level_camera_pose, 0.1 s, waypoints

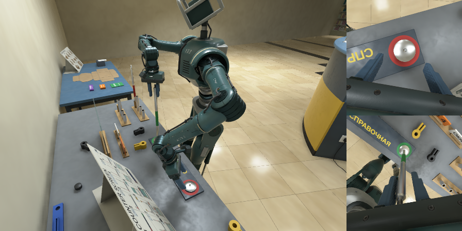R -101 390 858, 2 100 1, -98 2 20, 30. L 43 645 522, 44 90 -2, -5 0 -100, 82. Base. Camera 721, 0 52 85, 100 0 0
R475598465502600501402502520030 L511661380544590498495500400082 B500500500

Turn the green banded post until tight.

R476597465502600501402502521030 L511661380544590498495501400082
